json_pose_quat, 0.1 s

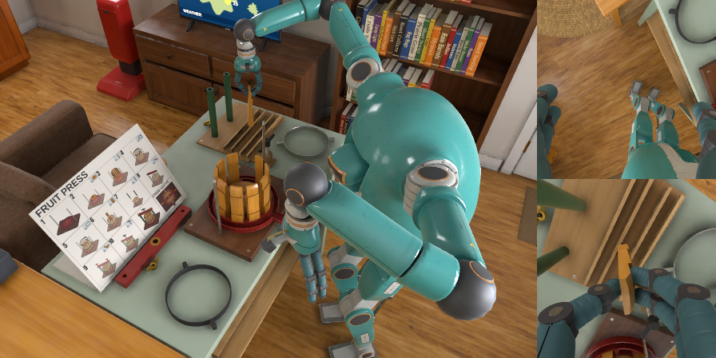R 363 -502 199, -4 1 -100, -99 10 4, 5, tips 0 -11 145, 12 10 146, -12 11 146. L 359 358 367, 1 -1 -100, 34 -94 1, 126, tips 0 75 145, 12 -74 147, -12 -74 147. Base. Camera 490 851 1129, -10 -69 -71, -99 14 0
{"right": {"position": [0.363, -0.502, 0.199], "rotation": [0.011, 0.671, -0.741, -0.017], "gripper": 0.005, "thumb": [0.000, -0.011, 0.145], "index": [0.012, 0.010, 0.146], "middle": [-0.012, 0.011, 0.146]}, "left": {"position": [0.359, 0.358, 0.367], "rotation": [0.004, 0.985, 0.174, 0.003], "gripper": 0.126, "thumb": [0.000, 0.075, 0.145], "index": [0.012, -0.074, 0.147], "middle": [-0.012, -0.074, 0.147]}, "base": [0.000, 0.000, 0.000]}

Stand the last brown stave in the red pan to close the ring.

{"right": {"position": [0.385, -0.444, 0.206], "rotation": [0.008, 0.762, -0.647, -0.013], "gripper": 0.000, "thumb": [0.000, 0.014, 0.129], "index": [0.012, -0.013, 0.135], "middle": [-0.012, -0.008, 0.136]}}
